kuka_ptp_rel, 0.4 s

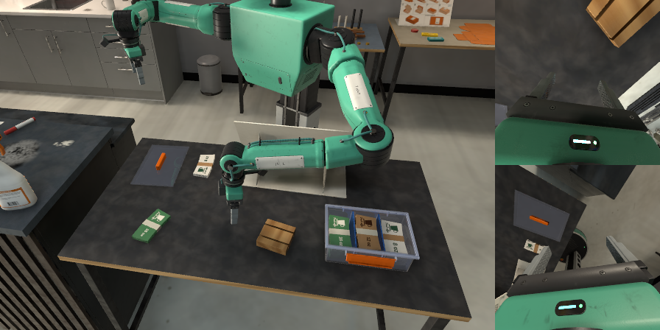R joints 92 83 -81 125 -84 99 -115, 423 -418 323, 0 -1 -100, -39 -92 1, 110. L joints 69 45 -88 102 71 -78 17, 574 207 94, 7 -3 -100, 67 74 2, 86. Torso joints 788. Base. Camera 1097 735 893, -58 -51 -64, -64 77 -2

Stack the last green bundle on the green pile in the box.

R: PTP_REL {A1 0.09, A2 0.01, A3 0.07, A4 0.02, A5 0.10, A6 0.12, A7 0.02}
L: PTP_REL {A1 -1.54, A2 -16.30, A3 1.75, A4 -12.23, A5 -6.98, A6 -1.40, A7 29.30}
SET_torso({t1 -0.9})
